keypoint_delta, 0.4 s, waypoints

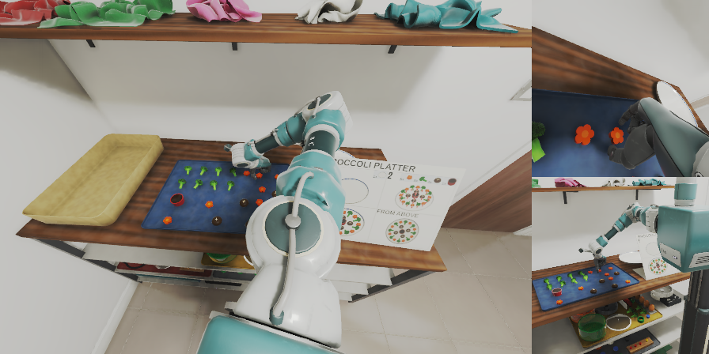R -32 621 574, 1 100 0, 64 0 77, 26, tips 15 18 124, 15 75 125, 6 44 75, -10 40 66, -22 39 60. Base. Head -76 48. Camera 640, 0 75 67, 100 0 0

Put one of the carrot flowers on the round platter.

R500500500512500514488500486t500511500i501489500m500500500r500500500l500500500 B500500500
